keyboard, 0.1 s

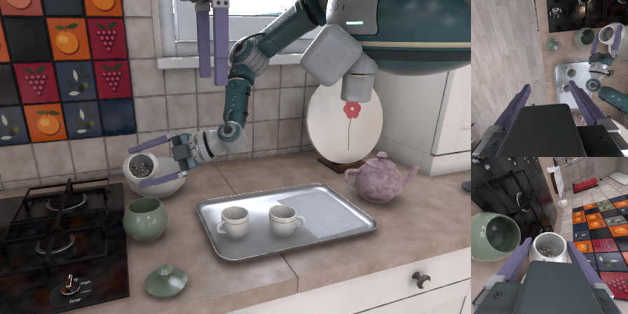R -225 299 717, -95 32 2, -29 -88 38, 73. L -35 61 512, 0 100 0, -32 0 95, 80. Camera 449, 0 36 93, 100 0 0

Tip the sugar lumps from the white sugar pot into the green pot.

R> x10
